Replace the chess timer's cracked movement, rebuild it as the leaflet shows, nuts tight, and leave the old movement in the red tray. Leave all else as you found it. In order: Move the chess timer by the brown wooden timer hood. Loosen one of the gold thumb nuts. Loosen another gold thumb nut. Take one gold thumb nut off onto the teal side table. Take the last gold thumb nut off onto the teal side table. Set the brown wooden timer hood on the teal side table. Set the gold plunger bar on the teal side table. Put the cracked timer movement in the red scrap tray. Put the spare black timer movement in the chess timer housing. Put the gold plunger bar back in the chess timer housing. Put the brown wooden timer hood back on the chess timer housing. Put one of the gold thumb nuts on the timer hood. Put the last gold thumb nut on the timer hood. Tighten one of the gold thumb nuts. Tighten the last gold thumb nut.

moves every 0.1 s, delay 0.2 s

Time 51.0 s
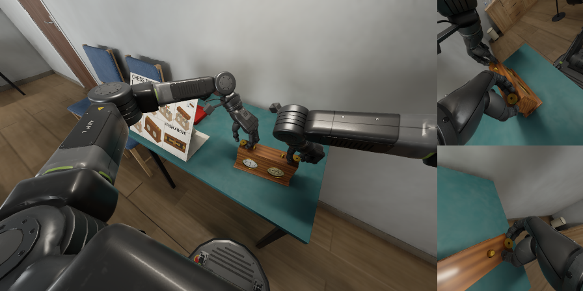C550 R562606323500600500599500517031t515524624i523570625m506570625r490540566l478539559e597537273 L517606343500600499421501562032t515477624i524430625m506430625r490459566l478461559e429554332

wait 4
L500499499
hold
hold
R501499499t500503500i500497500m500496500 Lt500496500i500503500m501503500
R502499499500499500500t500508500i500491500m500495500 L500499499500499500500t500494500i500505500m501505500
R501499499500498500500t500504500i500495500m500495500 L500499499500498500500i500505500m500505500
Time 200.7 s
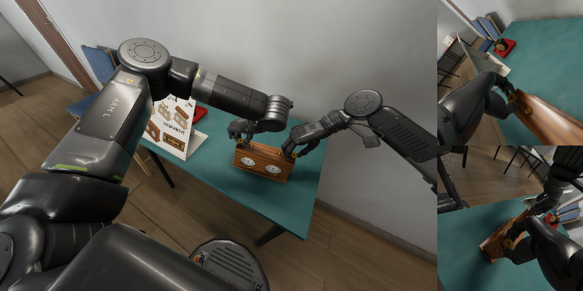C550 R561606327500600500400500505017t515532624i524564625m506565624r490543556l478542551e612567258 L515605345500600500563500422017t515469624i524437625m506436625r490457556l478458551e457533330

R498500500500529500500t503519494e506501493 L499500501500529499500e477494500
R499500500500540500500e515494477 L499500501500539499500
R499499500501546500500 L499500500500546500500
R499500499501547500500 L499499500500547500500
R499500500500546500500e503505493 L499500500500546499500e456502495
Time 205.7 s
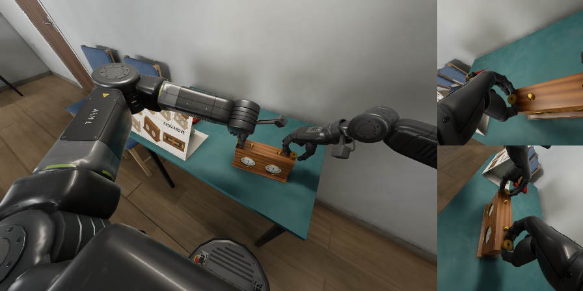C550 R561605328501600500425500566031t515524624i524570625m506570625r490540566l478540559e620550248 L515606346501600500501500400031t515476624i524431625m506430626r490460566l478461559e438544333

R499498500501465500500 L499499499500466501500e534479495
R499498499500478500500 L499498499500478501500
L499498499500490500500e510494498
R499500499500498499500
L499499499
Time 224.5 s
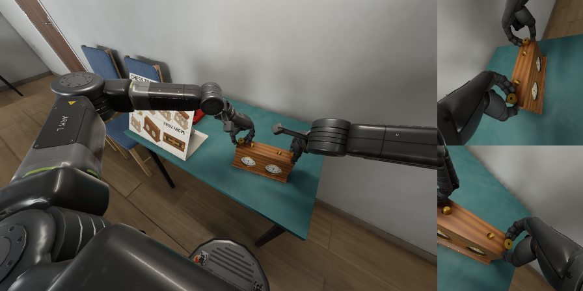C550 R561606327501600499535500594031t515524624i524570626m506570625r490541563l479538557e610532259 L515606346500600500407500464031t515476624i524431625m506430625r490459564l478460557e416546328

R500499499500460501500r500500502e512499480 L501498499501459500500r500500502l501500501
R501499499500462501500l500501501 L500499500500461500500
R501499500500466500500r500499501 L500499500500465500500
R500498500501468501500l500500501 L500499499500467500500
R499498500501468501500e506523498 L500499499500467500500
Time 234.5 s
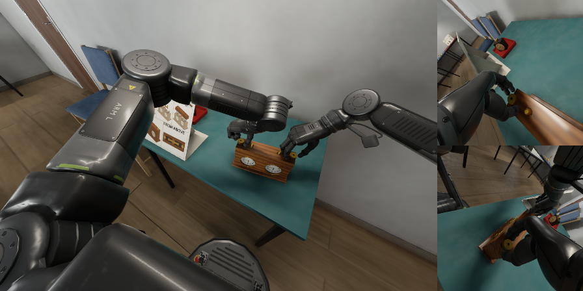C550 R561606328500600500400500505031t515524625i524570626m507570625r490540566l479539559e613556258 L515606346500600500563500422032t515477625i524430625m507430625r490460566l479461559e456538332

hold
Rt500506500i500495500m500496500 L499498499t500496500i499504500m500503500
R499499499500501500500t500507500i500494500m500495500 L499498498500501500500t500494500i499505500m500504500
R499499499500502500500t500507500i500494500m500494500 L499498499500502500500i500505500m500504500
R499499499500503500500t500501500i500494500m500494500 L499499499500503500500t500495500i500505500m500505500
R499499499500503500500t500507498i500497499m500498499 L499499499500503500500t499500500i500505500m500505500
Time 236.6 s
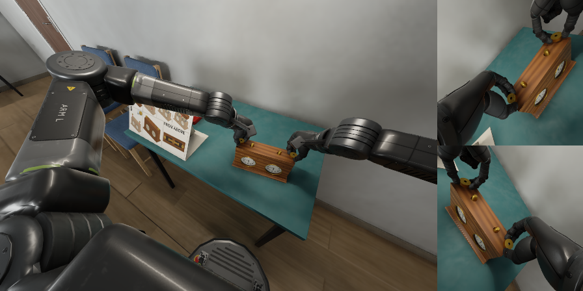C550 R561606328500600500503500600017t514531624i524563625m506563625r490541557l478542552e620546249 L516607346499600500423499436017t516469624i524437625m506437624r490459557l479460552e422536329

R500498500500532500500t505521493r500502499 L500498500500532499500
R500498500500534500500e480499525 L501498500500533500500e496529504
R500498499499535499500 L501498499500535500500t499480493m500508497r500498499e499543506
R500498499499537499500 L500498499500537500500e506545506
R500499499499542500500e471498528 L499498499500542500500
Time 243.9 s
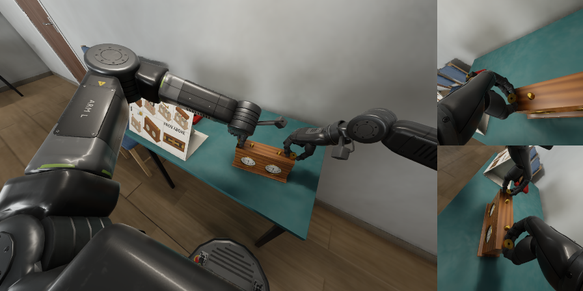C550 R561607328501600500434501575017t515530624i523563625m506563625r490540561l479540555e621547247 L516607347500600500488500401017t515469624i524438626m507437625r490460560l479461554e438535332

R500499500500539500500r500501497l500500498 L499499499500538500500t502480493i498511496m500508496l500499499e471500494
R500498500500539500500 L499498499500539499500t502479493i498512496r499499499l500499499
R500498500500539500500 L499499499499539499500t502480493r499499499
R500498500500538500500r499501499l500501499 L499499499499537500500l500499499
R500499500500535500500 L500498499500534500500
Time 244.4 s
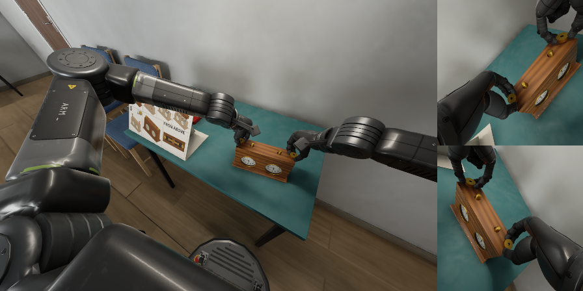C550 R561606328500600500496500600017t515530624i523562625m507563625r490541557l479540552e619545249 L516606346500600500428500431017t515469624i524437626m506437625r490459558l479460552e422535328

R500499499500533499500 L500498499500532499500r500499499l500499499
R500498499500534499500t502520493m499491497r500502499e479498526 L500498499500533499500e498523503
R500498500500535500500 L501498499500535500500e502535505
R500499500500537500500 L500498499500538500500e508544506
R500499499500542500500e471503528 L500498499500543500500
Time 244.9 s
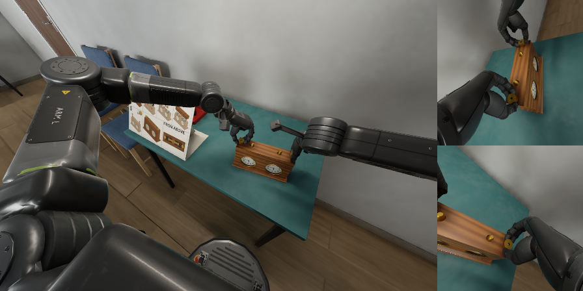C550 R561606328500600500557500582017t515530624i523562625m506563625r490542556l478541551e611546261 L516606346500600500401500487017t516469624i524438626m506437625r490458556l478458551e418540328

R500499499500545500500e468490527 L500499499500546500500
R500499499499540500500e469479522 L500498499500540500500e532514508
R500498498499529500500e476480515 L500498498500529500500
R500498498500516500500 L500498498500516500500
R500498498500506500500 L500498498501506500500
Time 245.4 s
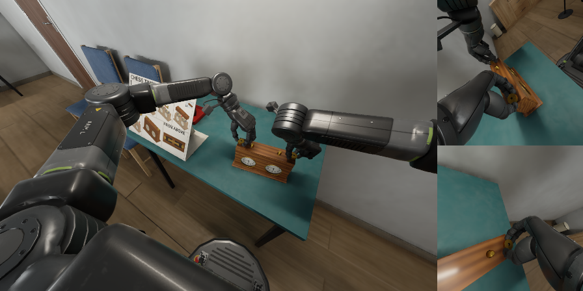C550 R561607328500600500597500524017t514530624i523562625m506563625r490543556l478541551e597542274 L516607346500600499418500557017t516469624i524437626m506437625r490458556l478458551e428555331

hold
Lt501487496i498510497m500505498r500499499
L500498499
hold
hold
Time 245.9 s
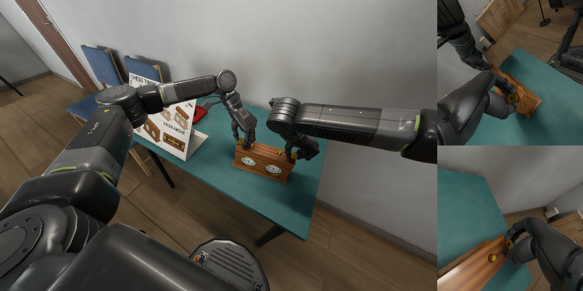C550 R561606327500600499600500509017t514530624i523562625m506563625r490543556l478541551e594540276 L516607346500600500427500568017t515469624i524437626m506437625r490458556l478458551e431556332

R501498498
Rt501513496i499493498m500494497
Rt501514496
Rt501516495i499492497m500493497
Rt501519494i499491497m500492497
Rt500510498i499495499m500496499e499496500 Lt500493498i499505498m500503499
R500498498500499500500t500499500i499500500m499500500e498492500 L500498499500499500500t500501500i500501500m500501500
R500498498500498500500i500501500m500501500e497490500 L500498499500498500500i500499500m500499500
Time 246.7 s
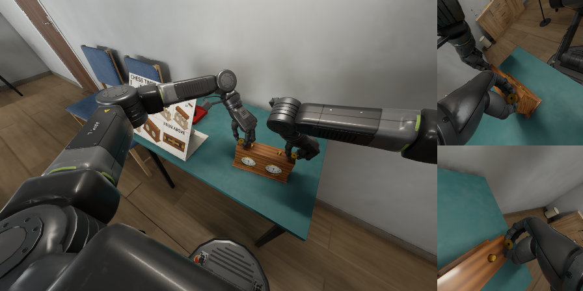C550 R561606327500600499600500509017t515530624i524562625m506563625r490543556l478541551e594540275 L516607346500600500427500568018t515469624i524437626m506437625r490457556l478458550e431556332

R500498498500497500500t500499500i500502500m500502500e499492499 L500498499500497500500t500501500i500498500m500498500
R500498499500492500500t500499500i500502500m500502500e502493497 L500499499500492500500t500502500i500498500m500498500
R500499499500483500500t500498500i500502500m500503500 L500499498500483500500t500503500i500498500m500497500
R500498499500472500500t500496500i500505500m500504500r500498504l500499502 L500498498500472500500t500505500i500495500m500496500r500501504l500501503
R501500498500461500500i500504500m501504500r500499503l500498505 L500499499500461501500t500503500
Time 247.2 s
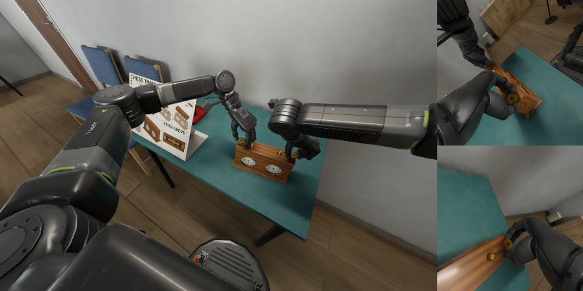C550 R561606327500600499599500516022t515528624i524565625m506565625r490543556l478541551e593536275 L516606346500600500422500563022t515472624i524435626m506435625r490457556l478458550e430556332

R501499498501457501500r500498507 L501499499500457500500i500497499r500502507l501502506e475481493
R501499499501459501500r500500504 L501499498500458499500r500501504l500501503
R501498499500462500500r500500504l501500502 L500498498500462499500r500500504
R500499499500463500500r500500502 L500499498500463500500r500500502l500500502
R500499499500464501500r500500502l501500502e522501475 L501499498500464500500r500500502e498496499
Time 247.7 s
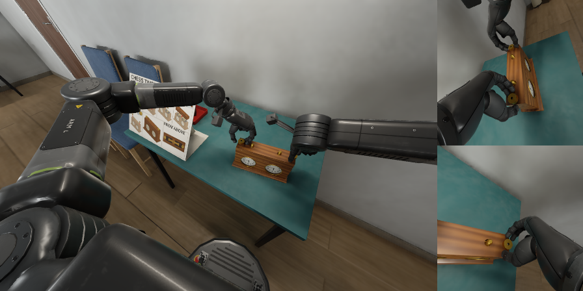C550 R561606328500600499564500577031t515524624i524570625m506570625r490541562l478539556e605534265 L516607346500600500400500496031t515476624i524430625m506431625r490459563l478460556e418549329

R501500499500464501500l500500502 L501499499500463500500r500500502
R501499499501462501500r500499501 L500499500500461500500r500500502l500500502
R500499499500460501500r500499501l500500501e515500479 L500499500500459500500
R501499499500460500500r500499501 L501498499500460500500l501500501
R500498499500464501500 L501498499500464500500l501501501
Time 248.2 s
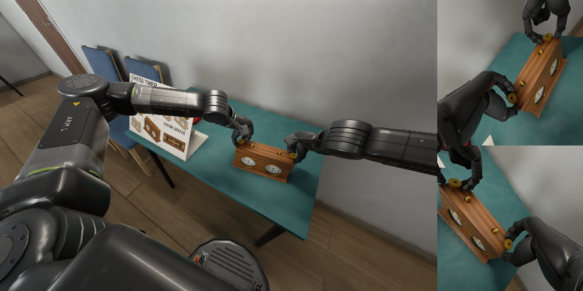C550 R561607328501600499500501600031t515524624i524570625m506570625r490541565l478539559e616536252 L516607347500600500425500434031t515476624i524430625m506431625r490459566l478460559e418547329

R500498500501467501500 L500499500500466501500
R500499500501469501500 L499500500500468501500e531498506
R500499500500467500500e505529500 L499499499500467501500
R500498500500466500500e504542503 L500499499500466501500
R500500499500464500500e499547508 L500500499500464501500
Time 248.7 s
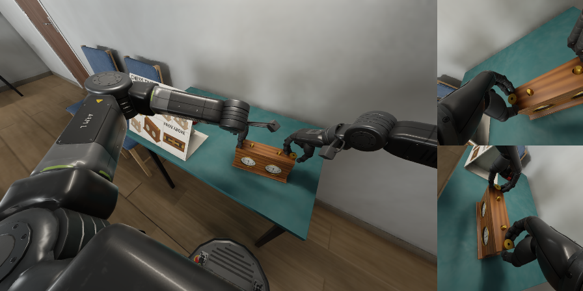C550 R561606328500600500442500581031t515524624i524570625m506570625r490540566l478539559e619537247 L516607347501600500479500402031t515476624i524430625m506431625r490459566l479461560e430548332

R500499499500458500500 L500500499500458501500e540500502
R499499499500455500500 L500499498500455500500e543487499
R499499499501461501500 L499499498500462500500e536480497
R499499499501472500500 L499498499500472501500e526480496
R499499499500486500500 L499498499500486501500
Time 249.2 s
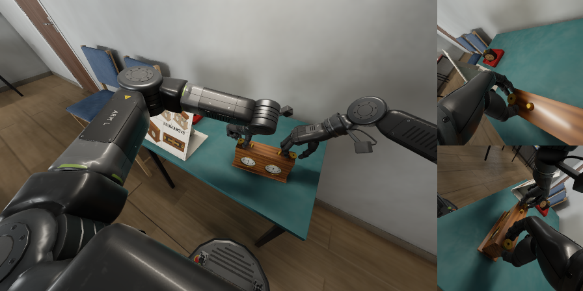C550 R561606328500600500403500523031t515524624i524570625m506570625r490540566l478539559e617554253 L516607346501600500548500412031t515476624i524430625m506431625r490459566l479461560e449546333

hold
R499499499
R499499499500500499500
Rt500504500i500496500m500496500 Lt500497500i500503500m500504500
R499499500500501499500t500505500i500495500m500495500 Lt500491500i500509500m500505500e501494499
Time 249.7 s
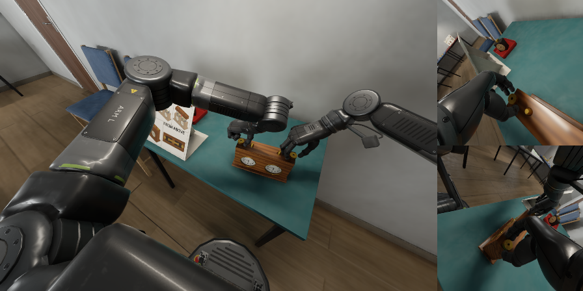C550 R561606327499600500400499505031t515524624i524570625m506570625r490540566l478539559e613556258 L515606346500600501563501423031t515476624i524430625m506431625r490459566l479461560e456541332

R499499500500502500500t500505500i500495500m500495500 L499499500500502500500t500496500i500509500m500505500
R499499499500502500500t500504500i500495500m500495500 Lt500499500i500505500m500505500e501490498
R499499499500503500500t500502500i500499500m500499500e501503498 L499499500500503499500t500498500i499500500m500501500
R499499499501503500500t501510497i499496498m500496498r500500499l501500499 L499499499500503499500t501489498i499503499m500503499r500500498l500499498
R500500499500506500500t502518494i499493497m499492496r500500497l501500497 L499500499500506500500t502483495i499506498m500505497r500500497l501500497e496496500
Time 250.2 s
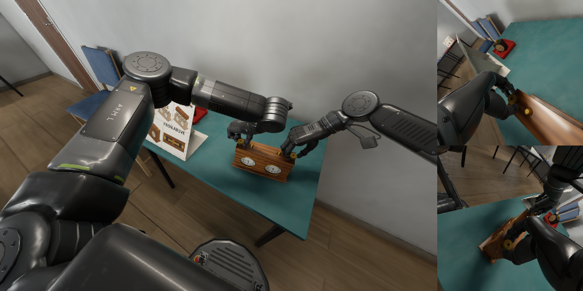C550 R561607328500600500400500507021t515528625i524564626m506564626r490540566l478539559e613556258 L516607347500600501562501421021t515473625i524437626m506437626r490459566l479461560e456539332

R500498500500514500500t503521493i499492497m499491496 L499499499500514500500i499507498m500506497l501500497
R499498500500524500500t502518494r500500497l501500497 L499499500500524500500t501484495i499509497m500507497r500500497l501500497
R499498500500536499500t501513496i499494498m500492497r500500497e515489477 L499499500500536500500t500483495m500508497r500500497
R499498500501543499500l500500498e514478478 L499499500500543500500r500500497l500500498e462501501
R499498499501543500500t501514496i499493499r500500497l500500498 L498498499500542500500t500482495i498509498m500509497r500500497l500500498
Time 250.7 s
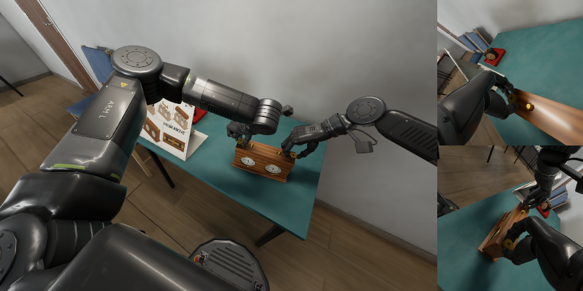C550 R561606328500600500406500534018t516531624i524563625m506564625r490540562l479539556e616556254 L516607346500600500538500407018t516470624i524437625m506437625r490459562l479461556e451536332

R499498499500539501500t501516495i498492498m500491496l500500498 L498499499500539500500t500480493i498510497l500500498
R499498500500537501500t501519494i498491498m500489496r500501497l500501498 L499499500500537499500t500479493i498511497m500510496r500499497l500499498e464501496
R500499500500537500500t501518494m500490496l500501498e501496498 L500499500500537499500l500499498
R500499500500538500500t500514496i499494498m499492497 L500498499500537499500
R500498500500539500500t501516495i499493497m499491496r499501499l500501499 L500498500500538500500r499499498l500499499
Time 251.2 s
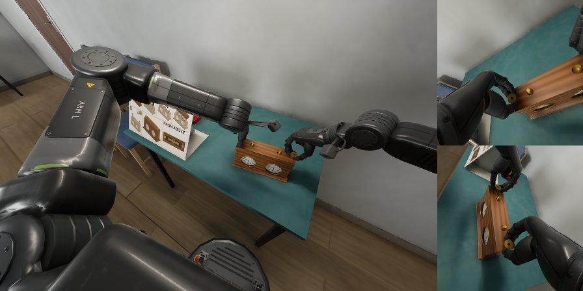C550 R561606327500600500446500584018t515530624i524562625m506564625r490540558l479540553e621546246 L515606346500600500473500404017t516470624i524437625m506437625r491459559l479460553e433535331

R500499499500540499500t501514496i499494498m499492497 L499499500500539500500
R500498500500540499500t501517495i499493498m500491497r500501499l500501499 L499499500500539499500
R500498500500537500500t501519494i498492498m500490496r500502499 L499499499499536499500
R501498499500534500500e484498523 L500498499500534499500
R501498499500533500500t501513496i499495498m500493497 L500498500500533500500
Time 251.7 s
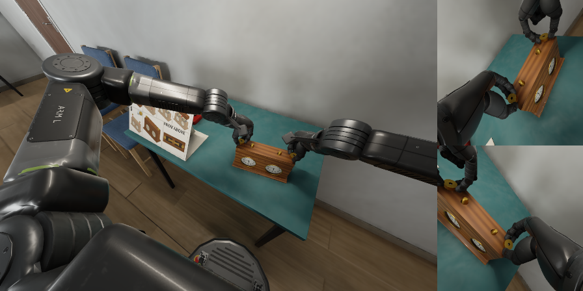C550 R561606328500600500520500598018t515530624i524562625m506564625r490542556l478541551e618547252 L516607346500600500414500449017t516469624i525437626m506437625r490458556l478459551e420537328

R501498499500534499500 L500498500500534500500e501525504
R501499499500536499500e477500526 L501499499500536500500t499482494m500508497r500499499l500499499e504539506
R500499499500538500500t500514496 L500499499500538500500t500480493m500509496e510545506
R500498498500543500500e469493528 L500498499500543500500
R500499498499545500500e466480527 L500499499499545500500i497512496
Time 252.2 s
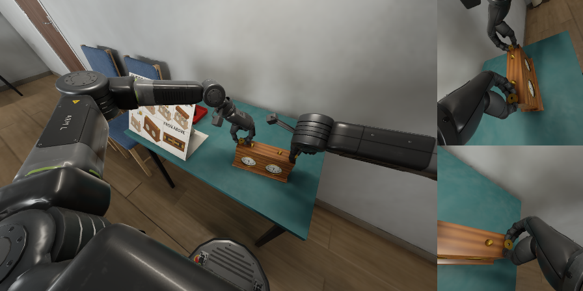C550 R561606328500600500574500567018t515530624i524562625m507564625r490543556l478542551e608547264 L516606346500600500400500510017t516469624i525437626m506437625r490458556l478458551e418546329

R500498498499538499500e469473521 L500498498499539500500
R500498498500526499500m499492497e478480513 L500498498500527500500
R500498498500514500500i499495499 L500498498500514500500t500481493
Lt499487496i499509497m499507498
hold
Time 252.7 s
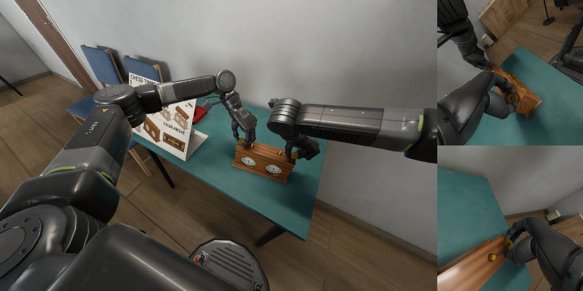C550 R561606327500600500599500510018t515530624i524562625m506564625r490543556l478542551e594539275 L516606346500600499426501567017t516469624i524437626m507437625r490457555l478458550e430556331

Rt501514496i499494498
Rt502516495i498493498m500490496 Lt500486496
Rt502518494i498492497
Rt502520493i498491497m500489495
hold
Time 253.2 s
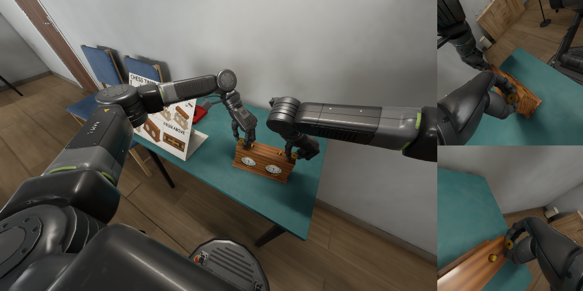C550 R561606327500600499600500509018t515530624i524562625m506564625r490543556l478542551e593539276 L516606346500600499426501568018t515470624i525437625m506437626r490457555l478458550e431556332

L500498498
Rt501519494
Rt501515495i499494498m499491496
Rt501512497i499495499m500493497 Lt500487496i498507497m500506497
Rt500505499i500498500m500497499e499497500 Lt500494499i499503499m500503499
R500498498500499500500t500500499i500500499m501500500e498493500 L500498499501499500500t500501500i501500500m500499500
R500498498500498500500t500499500i500501500m500501500e499492499 L500498499501498500500i500499500
R500498499500496500500t500499500i500501500m500501500e500491498 L500498499500497500500t500501500i500498500m500498500
R500498499501489500500t500498500i499502500m500502500e503492496 L500498498500490500500t500502500i500498500m500498500
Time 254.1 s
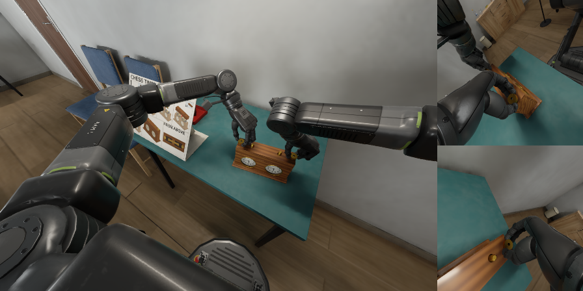C550 R561606327500600499600500510020t515529624i524563625m507565625r490543556l478542551e593537276 L516606346500600500426500567020t515471625i525437625m505436626r490457555l478458550e431556332

R500499499501480500500t500497500i499503500m500504500 L500498498500480500500t500504500i500496500m500496500
R501499499500469500500i500503500 L500499499500468500500t500505500i500495500m500496500r500501504l500502504
R501500498500459500500t500498500i500503500r500499504l500499503 L500500499500459500500t500503500i499496500l501503504
R501499499500456500500t500498500 L501498499500457500500m501499500r500502507l500501504e475483493
R501498499500459500500r500498506l501498506 L501498498500459500500r500501503l500500502
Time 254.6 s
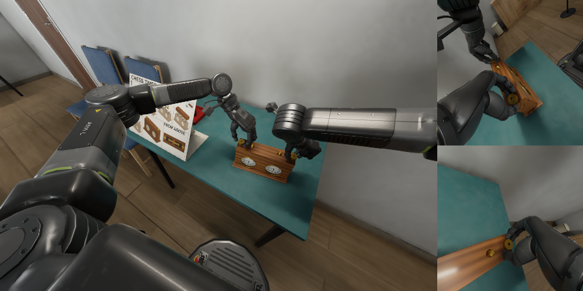C550 R561607328500600499593500538027t515526624i523567625m507569625r490543556l478542551e597534272 L516607346500600500410500543029t515475625i525432625m505432626r490458556l478458551e425555331

R501499499500463501500i500501500r500500504l500499503 L501498498500462500500r500500502l500500502
R501498499501463501500r500501503l500500503 L500498498500463499500r500500502
R500499498501462501500r500500502l500500502e522501473 L500499498500462500500l501500502e500507500
R500499498500461500500 L501499499500461500500r500500502e503524502
R500499499500461500500r500499501l501500501 L501499500500460500500r500500502l500500502e511529504
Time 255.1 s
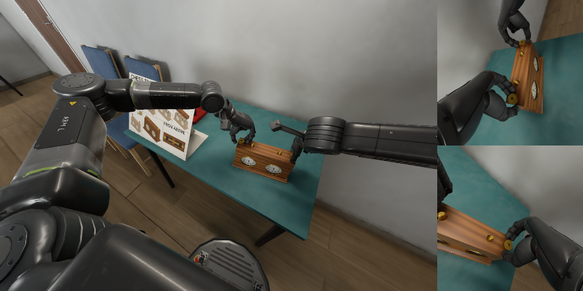C550 R561606328501600499543500590031t515524624i523569625m507570625r490542563l478540557e611534259 L516606346500600500404500473032t514477625i524430625m506431626r490459563l478460556e416546328

R501500500500462501500r500499501l501500501 L500499500500461500500r500500502l500500502
R501499499500463501500r500499501 L500500500500462500500
R501499499500465501500r500499501 L500499500501464500500
R500498500500470501500r500500501l500499501 L500499499501469501500l501501501
R500498500501480501500 L500499499500479501500
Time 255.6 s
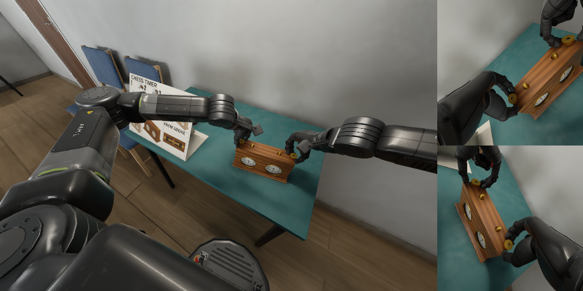C550 R561607327501600499475501597031t515524624i523570625m507570625r490540565l479540559e618534249 L516606346501600499444500417032t514477625i524430625m506431626r490459566l478460559e422556330

hold
R499500499500498500500
hold
L499499499
hold
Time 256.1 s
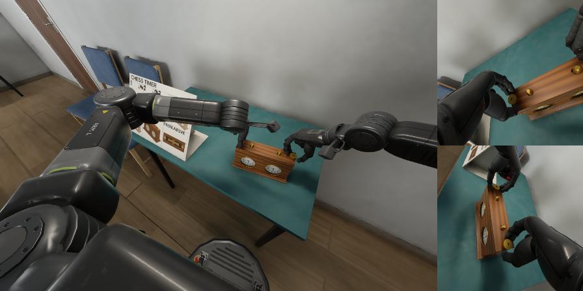C550 R561606328500600500447500585031t515524624i523570625m507570625r490540566l479539560e619536247 L516606346500600500471500404032t514477625i524430625m506431626r490460566l479461560e429557332

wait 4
Rt500503500i500497500m500496500 Lt501495500i500504500m500505500
R500499499500501500500t500509500i500491500m500495500 L499499499500501500500t501494500i500505500m500506500
R500499499500502500500t500506500i500496500m500495500 L500499498500502500500i500505500m500506500
R499499499500503500500t500498500i500495500m500494500 L500499498500503500500t500495500i500506500m500505500
R499499499501504500500t500503499i500498499m500498499 L500499499500503500500t500495500i500505500m500501499
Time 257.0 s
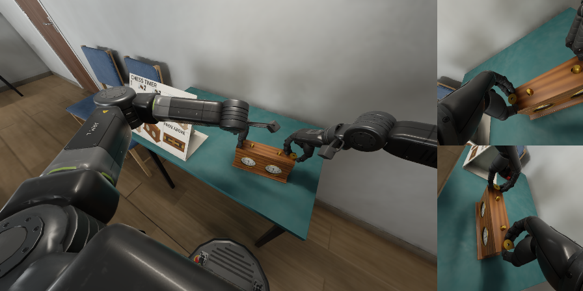C550 R561607328500600500448500585024t515527624i523566625m507567625r490540566l479539560e619536247 L516606346500600500471500404024t515473625i524433626m506435626r490460566l479461560e429557332

R499499499500505500500t501512497i499494499m499496498r500500498l500501498 L499500499500505500500t500497499i499502499m500504498
R500499498500513500500t502517495i499494498m499495497r500500497l501500497e496492503 L499500499500513500500t501489496i499504498m500507497r500500498l500500498
R499499499500523499500t502515496r500500497l501501497 L499499499500523500500t501485495i499506498m499509497r500500497e481496496
R499499499500532499500t502514496i499493498m500494498r500500497l501501497 L499499499500533500500i499507498l501500497
R499499500500540500500r500500497 L500499499500540500500r500500497
